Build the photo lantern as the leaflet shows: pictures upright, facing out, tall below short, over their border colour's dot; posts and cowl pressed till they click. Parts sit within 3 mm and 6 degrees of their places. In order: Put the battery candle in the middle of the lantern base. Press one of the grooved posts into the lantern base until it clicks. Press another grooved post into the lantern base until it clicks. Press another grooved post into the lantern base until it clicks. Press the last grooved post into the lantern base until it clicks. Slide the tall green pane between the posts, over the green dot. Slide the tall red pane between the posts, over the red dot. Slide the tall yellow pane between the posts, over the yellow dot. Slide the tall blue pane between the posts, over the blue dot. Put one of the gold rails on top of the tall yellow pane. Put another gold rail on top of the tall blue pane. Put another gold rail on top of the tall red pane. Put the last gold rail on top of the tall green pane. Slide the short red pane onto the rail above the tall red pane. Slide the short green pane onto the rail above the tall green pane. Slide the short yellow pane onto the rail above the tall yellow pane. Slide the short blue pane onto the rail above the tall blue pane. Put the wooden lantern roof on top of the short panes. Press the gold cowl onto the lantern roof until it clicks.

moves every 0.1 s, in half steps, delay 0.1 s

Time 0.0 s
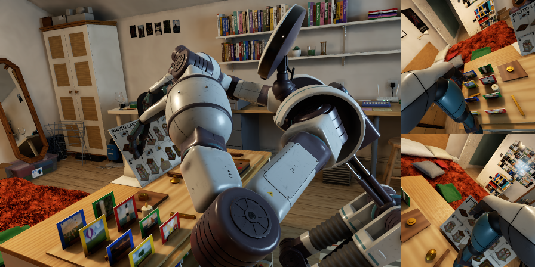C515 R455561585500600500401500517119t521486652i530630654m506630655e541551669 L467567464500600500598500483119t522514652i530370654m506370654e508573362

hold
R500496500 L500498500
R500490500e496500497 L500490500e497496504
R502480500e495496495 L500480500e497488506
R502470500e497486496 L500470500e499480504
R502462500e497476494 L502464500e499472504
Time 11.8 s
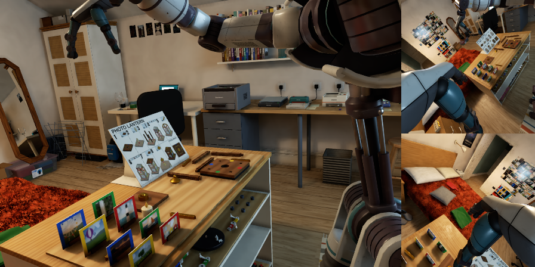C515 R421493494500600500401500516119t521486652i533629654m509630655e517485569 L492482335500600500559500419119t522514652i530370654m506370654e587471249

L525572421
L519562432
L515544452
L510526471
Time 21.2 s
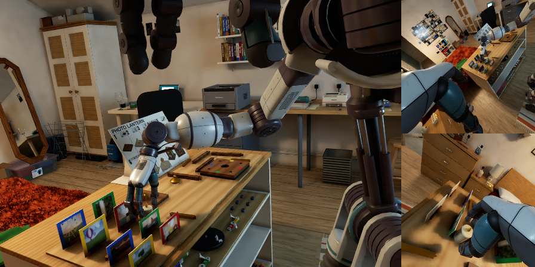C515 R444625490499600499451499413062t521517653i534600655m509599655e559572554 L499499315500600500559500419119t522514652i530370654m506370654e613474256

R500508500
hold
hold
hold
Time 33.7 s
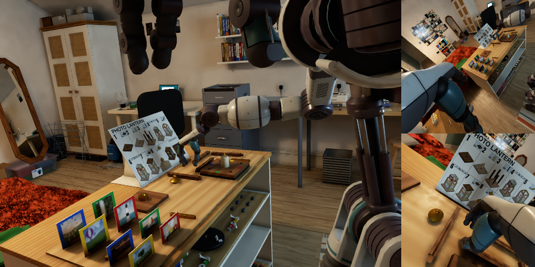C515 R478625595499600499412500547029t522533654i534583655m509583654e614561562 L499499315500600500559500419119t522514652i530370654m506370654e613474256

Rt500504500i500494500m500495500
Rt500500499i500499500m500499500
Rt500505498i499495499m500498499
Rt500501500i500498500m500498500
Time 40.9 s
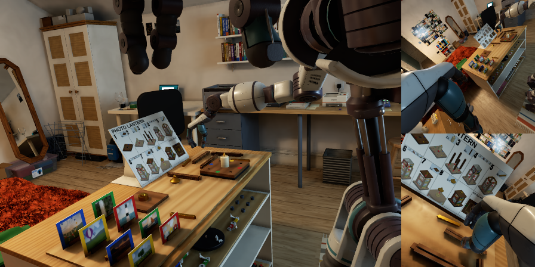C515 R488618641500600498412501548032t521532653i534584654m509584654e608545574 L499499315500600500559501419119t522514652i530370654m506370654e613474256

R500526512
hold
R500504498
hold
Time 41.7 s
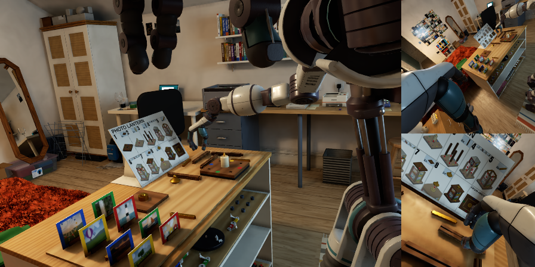C515 R488623645500600499412500548032t521532653i534584654m509584654e605547573 L499499315500600500559500419119t522514652i530370654m506370654e613474256

R502530500
R502538500502500500500
R500546500
R498544500
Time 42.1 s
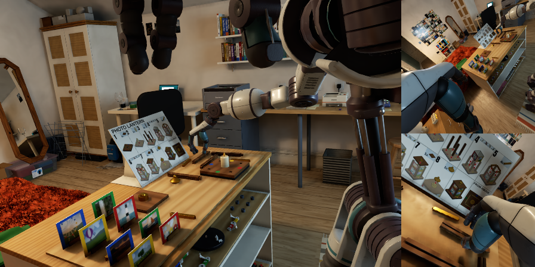C515 R489629645500600500412500548032t521532653i534584654m509584654e604549572 L499499315500600500558500419119t522514652i530370654m506370654e613474256

R500534500
R500520500
hold
hold
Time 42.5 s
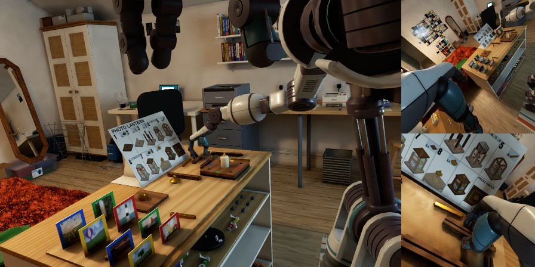C515 R488635645500600500412500548032t521532653i534584654m509584654e601553570 L499499315500600500558500419119t522514652i530370654m506370654e613474256

hold
hold
Rt501503500i500499500m500499500
Rt501506500i500496500m500496500
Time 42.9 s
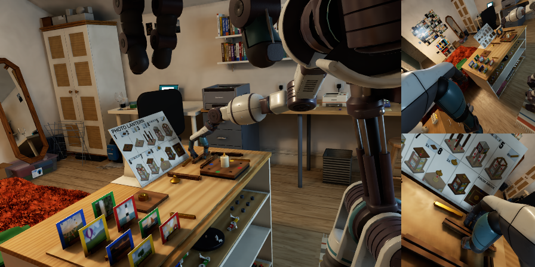C515 R489635645500600500412500548032t521532653i534584654m509584654e601553570 L499499315500600500559500419119t522514652i530370654m506370654e613474256

hold
Rt500505500i500496500m500496500
Rt500504500i500496500m500496500
Rt500504500i500496500m500496500
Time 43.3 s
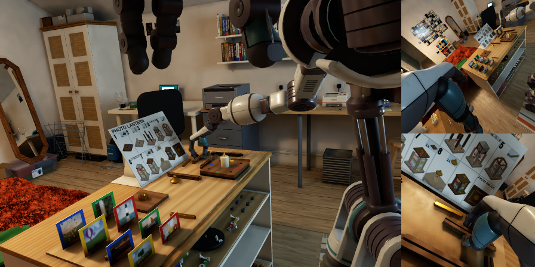C515 R489635645500600500412500548021t522538653i534579654m509580654e601553570 L499499315500600500558500419119t522514652i530370654m506370654e613474256

Rt500505500i500496500m500496500
Rt500505500i500496500m500496500
Rt500501499i500499500m500501500
Rt500507498i499497499m500498499
Rt501514496i499494498m500495498
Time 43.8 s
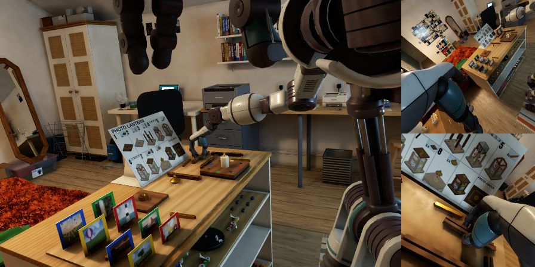C515 R489635645500600500412500548015t522540654i534576655m509576655e601553570 L499499315500600500559500419119t522514652i530370654m506370654e613474256

Rt502518494i499492497m499492497
hold
R500496500i499491497m499491497
R500488500
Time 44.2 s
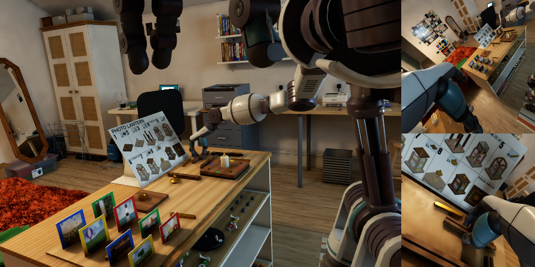C515 R489635645500600500412500548013t522543653i534576654m509576654e601553570 L499499315500600500558500419119t522514652i530370654m506370654e613474256

R500472500
R500462500
R500460500
R500470500
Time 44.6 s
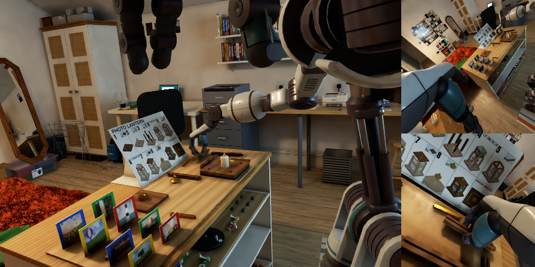C515 R489631645500600500412500548012t522542653i534576654m509576654e603551571 L499499316500600500558500419119t522514652i530370654m506370654e613474256

R500484500
hold
hold
hold
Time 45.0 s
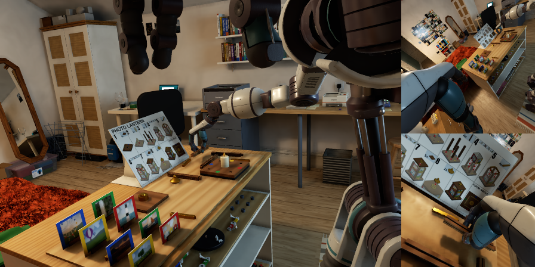C515 R489627645500600500412500548012t522542653i534576654m509576654e604549572 L499499315500600500559500419119t522514652i530370654m506370654e613474256

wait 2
R500498498500500502500
R501496496497500504500
R503494494494500503500
R506486489487500506500
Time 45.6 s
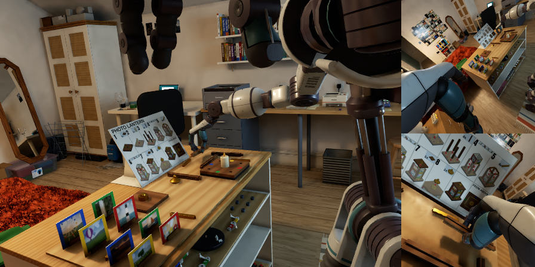C515 R489626645498600499412499548012t522542653i534576654m509576654e605549572 L499499315500600500558500419119t522514652i530370654m506370654e613474256

R509478479480500511500
R512472471472502516500
R512468467467502518500
R513466465465500519500
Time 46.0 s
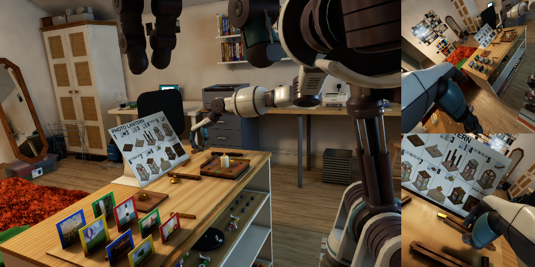C515 R490622641491599487413499548012t522542653i534576654m509576654e608550571 L499499315500600500558500419119t522514652i530370654m506370654e613474256

R513464465465500519500e520514485
R515466464465500519500
R513464463465500519500
R513466463465500521500
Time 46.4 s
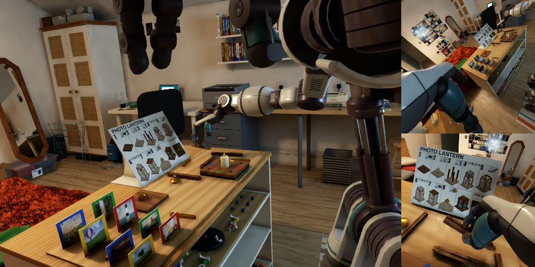C515 R492615633478591465413498549012t522542653i534576654m509576654e612553568 L499499315500600500558501419119t522514652i530370654m506370654e613474256

R513466463465502521500
R513466463463502519500
R511468463463500519500
R511470463465500521500
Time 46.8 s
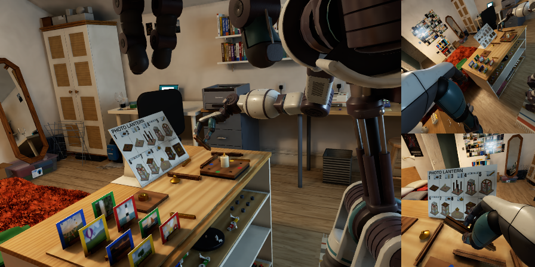C515 R494607624466576445414498551012t522542653i534576654m509576654e615559563 L499499315500600500558501419119t522514652i530370654m506370654e613474256

R513476461465500521500
R514486455465500519500
R513494451465500519500
R513502449465500519500
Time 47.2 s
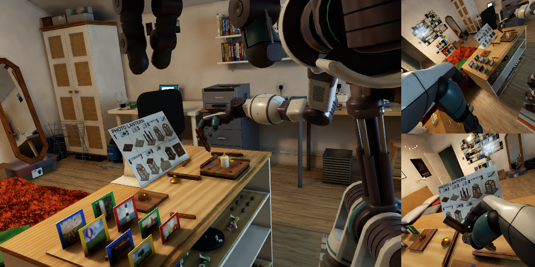C515 R497601616456555429414498551012t522542653i534576654m509576654e616566557 L499499315500600500558500419119t522514652i530370654m506370654e613474256

R515504448465500519500e504544456
R515508448465500519500e504544452
R513510445465500521500e501546450
R513510447465500519500
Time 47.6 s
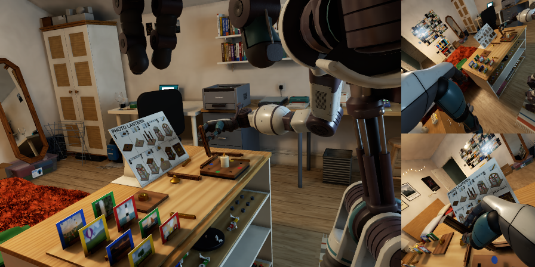C515 R499600605450531419415498552012t522542653i534576654m509576654e617575547 L499499315500600500558500419119t522514652i530370654m506370654e613474256

R511512451469500518500
R509518463476500515500
R505524475483500510500
R502522488
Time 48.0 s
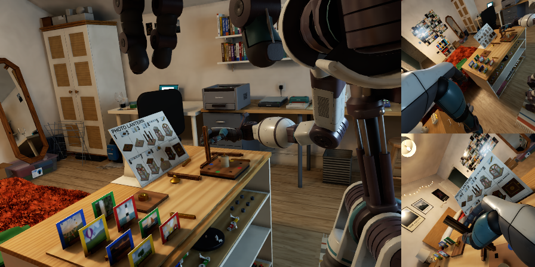C515 R502602595447507415415498553012t522542653i534576654m509575654e617584537 L499499315500600500559500419119t522514652i530370654m506370654e613474256

R501518496496500501500
hold
hold
hold
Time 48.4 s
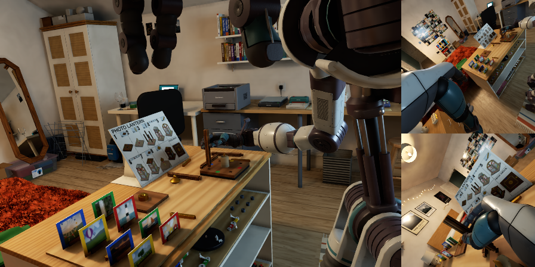C515 R502605594447502415415499553012t522542653i534576654m509576654e615586535 L499499315500600500559500419119t522514652i530370654m506370654e613474256

Rt501516495i498490497m500491495
hold
R500502500
R500504500
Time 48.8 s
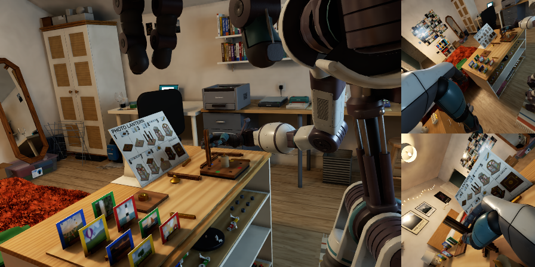C515 R502605594447502415415499553012t522542653i534575654m509575654e615586535 L499499315500600500559500419119t522514652i530370654m506370654e613474256

R498504500
R498506500
R498508500
R500510500502500502500
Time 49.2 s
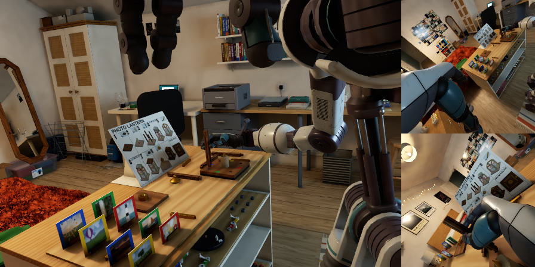C515 R502606594447502415415499553012t522542653i533575654m509575653e615586535 L499499315500600500559500419119t522514652i530370654m506370654e613474256

R500510500
R500510500
R500510500
R500514500
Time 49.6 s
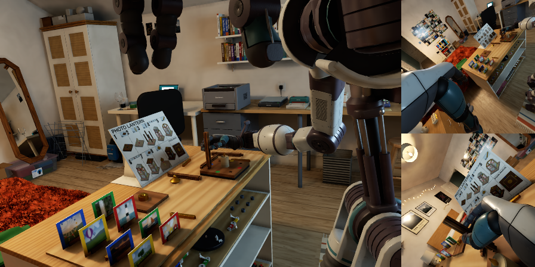C515 R502608594447502415415498553012t522542653i533575654m509575653e613587535 L499499315500600500558500419119t522514652i530370654m506370654e613474256

R500500500
hold
Rm499493497
hold
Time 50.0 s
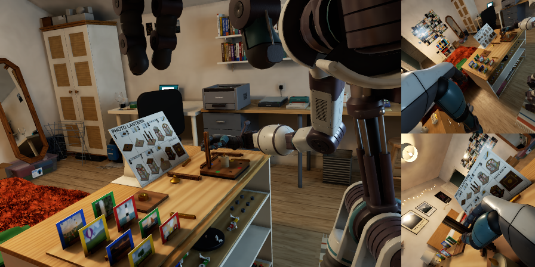C515 R502608594447502415415498553012t523542653i533575654m509575653e613587535 L499499315500600500558500419119t522514652i530370654m506370654e613474256

hold
hold
R500494498
R500490500
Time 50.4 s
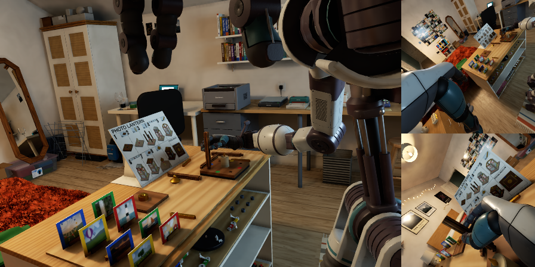C515 R502608594447502415415498553012t523542653i533575654m509575653e613587535 L499499315500600500558500419119t522514652i530370654m506370654e613474256

R500490500
R500490500
hold
hold
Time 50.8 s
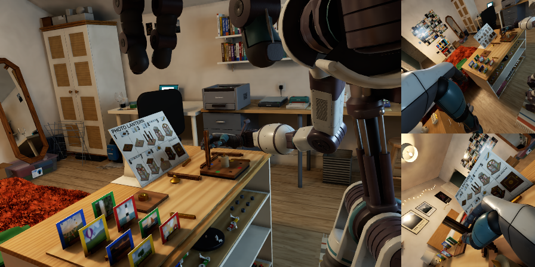C515 R502606593447502415415498553012t523542653i533574654m509575653e614586535 L499499315500600500559500419119t522514652i530370654m506370654e613474256

Rt499517495i499492497
hold
hold
R500502500496500497500
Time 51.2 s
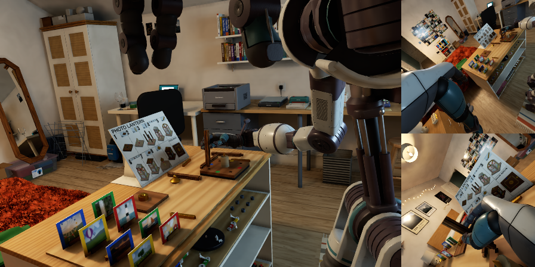C515 R502606593447502415415498553012t522542653i533574654m509575653e614586534 L499499315500600500558500419119t522514652i530370654m506370654e613474256

R500504502494500497500
R500506502494500497500
R500506502494500499500
hold
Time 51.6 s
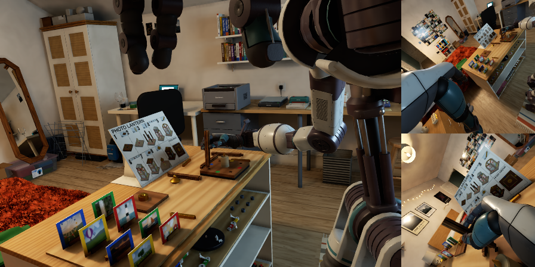C515 R501606594447501415415501553012t521542653i533574654m509575653e614586535 L499499315500600500559500419119t522514652i530370654m506370654e613474256

R500502500
hold
hold
R500500500499498496500
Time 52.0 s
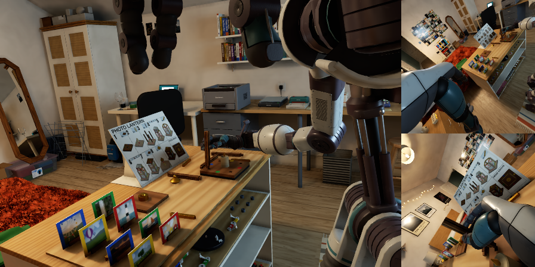C515 R501607594447499415415502553012t521542653i533574654m509575653e614586535 L499499315500600500558500419119t522514652i530370654m506370654e613474256

R500500500497496494500
R500500500495496493500
R500500500495496493500
hold
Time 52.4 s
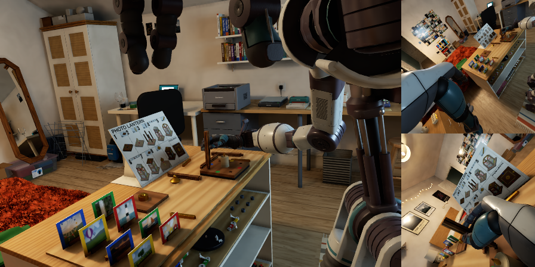C515 R502607594449499414414506551012t521542653i533574654m509575653e614585536 L499499315500600500559500419119t522514652i530370654m506370654e613474256

hold
hold
hold
hold
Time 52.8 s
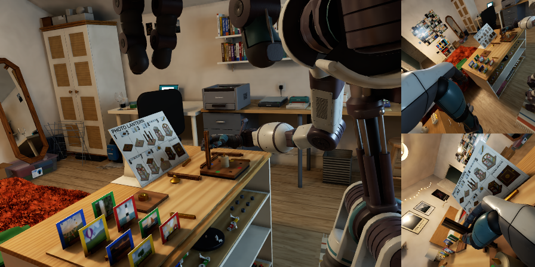C515 R502607594449499414414508550012t521542653i533574654m509576653e614585537 L499499315500600500559500419119t522514652i530370654m506370654e613474256

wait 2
R498500500500500498500
Rt502518494i499493498m499492497
R500502500
R500506500
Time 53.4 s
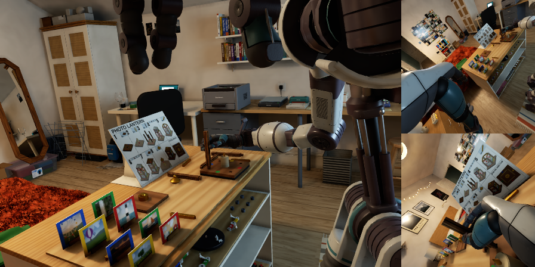C515 R501607594450500414414508550013t521542653i533574654m509576653e614584537 L499499315500600500559500419119t522514652i530370654m506370654e613474256

R500510500
R500510500
R500512500
R500500500
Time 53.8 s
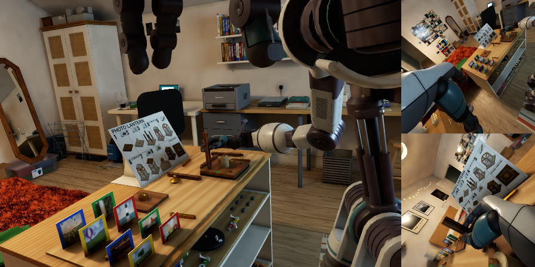C515 R501608594449500414414508550013t522542653i534575654m509576654e614585537 L499499315500600500559501419119t522514652i530370654m506370654e613474256

hold
hold
hold
hold
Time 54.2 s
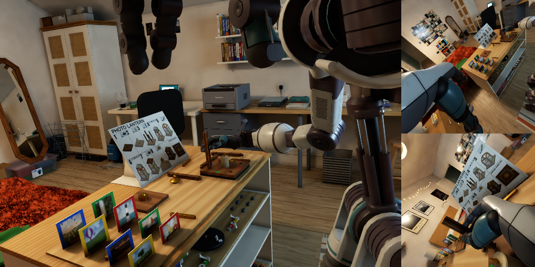C515 R501608594449500414414508550013t522542653i534575654m509576654e614585537 L499499315500600500558500419119t522514652i530370654m506370654e613474256

hold
R500496500
R500492500
R500490500
R500490500
Rt500517494m500492497
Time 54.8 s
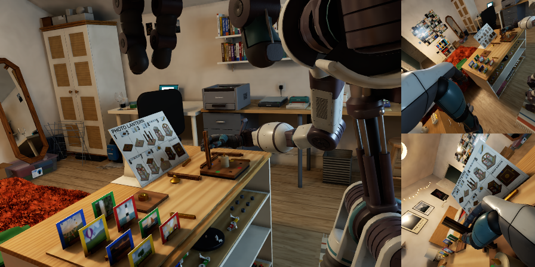C515 R501607594449500414414508550013t522542653i534575654m509576654e614585537 L499499315500600500558500419119t522514652i530370654m506370654e613474256

hold
hold
R500502500502500502500
R502504500502502502500
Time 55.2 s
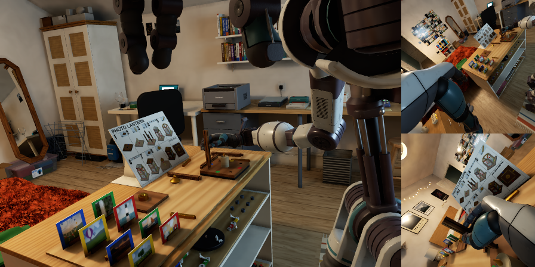C515 R501606594449500414414508550013t522542653i534575654m509576654e615584537 L499499315500600500559500419119t522514652i530370654m506370654e613474256

R502506500501502504500
R502504498501502504500
hold
R500500500
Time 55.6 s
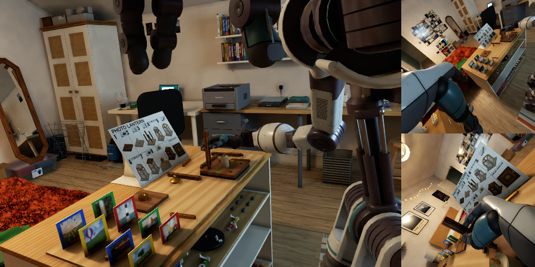C515 R502607594448499414414506551013t522542653i534575654m509576654e614585536 L499499315500600500559500419119t522514652i530370654m506370654e613474256

hold
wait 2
R500500500502502500500
hold
hold
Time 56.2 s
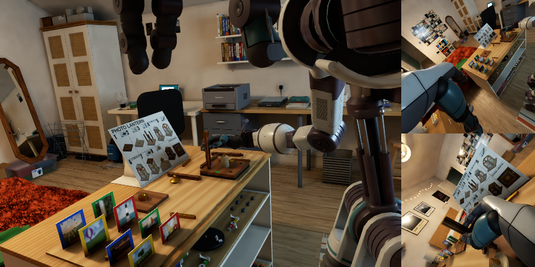C515 R502607594448500415415505552013t522542653i534575654m509576654e614586536 L499499315500600500559500419119t522514652i530370654m506370654e613474256

hold
R500502500500502500500
R498504500
R500506500
R500508500
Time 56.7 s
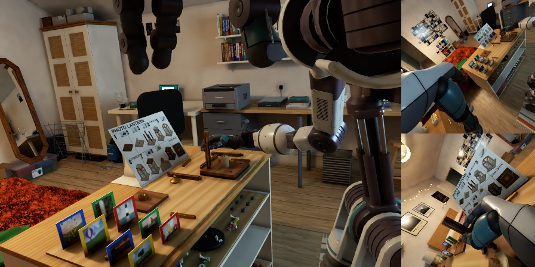C515 R501608594447500415415505553013t522542653i534575654m509576654e614586535 L499499315500600500558500419119t522514652i530370654m506370654e613474256

R500512500
R500512500
R500512500
R500512500
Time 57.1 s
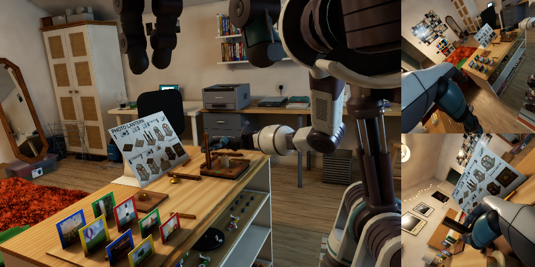C515 R502610594447500415415505553013t522542653i534575654m509576654e613586535 L499499315500600500558500419119t522514652i530370654m506370654e613474256

R500510500
R500508500
R500500500
hold
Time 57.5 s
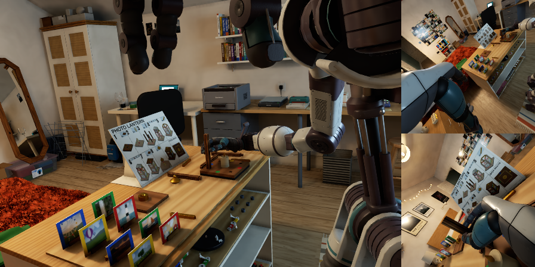C515 R501611594447500415415504553013t523542653i534575654m509576654e612587535 L499499315500600500559501419119t522514652i530370654m506370654e613474256

hold
hold
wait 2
R500506498
R500512498t501525491i498487495m499488495
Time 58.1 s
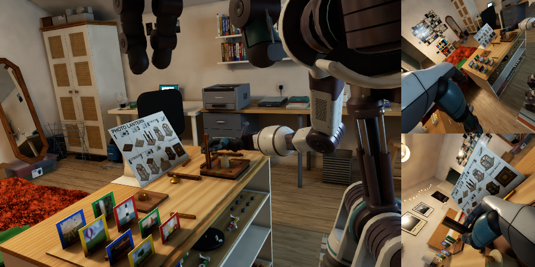C515 R501611594447500415415505553013t522542653i534575654m509576654e613587535 L499499315500600500558500419119t522514652i530370654m506370654e613474256

R500516500t501532487i497484494m499484494
R500518500t501533487
R500518500i497484494
R500518500m498485493
